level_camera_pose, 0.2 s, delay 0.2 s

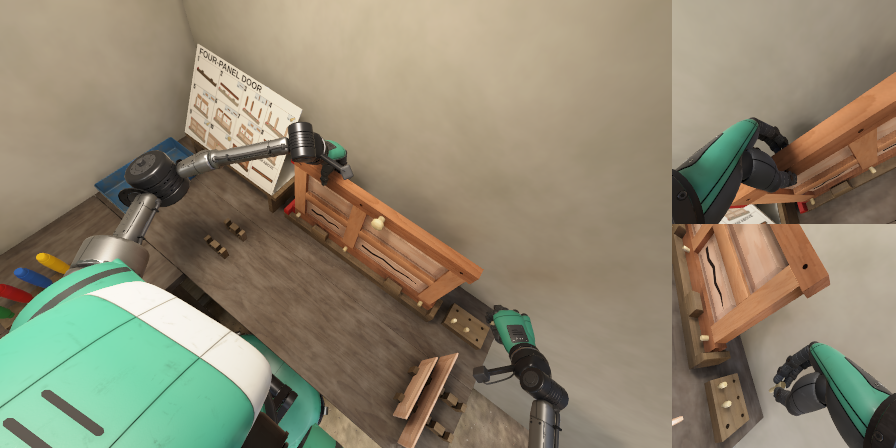R 499 750 153, 30 92 25, -7 -24 97, 3, tips 15 37 124, 24 54 125, 5 56 125, -10 43 56, -22 41 51. L 60 634 503, 1 100 1, -60 1 -80, 26, tips 12 -24 127, 23 -65 124, 6 -65 123, -10 -40 61, -21 -40 55. Base. Camera 964, 10 87 49, 99 -12 0
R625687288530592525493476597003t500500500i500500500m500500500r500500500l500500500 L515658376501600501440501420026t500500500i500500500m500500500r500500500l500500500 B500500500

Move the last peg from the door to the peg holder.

R635705286510599507507493599000t499514495i499495498m500491496r500499500l501499501 L515658376501600501440501420011t500491499i500504499m499504499
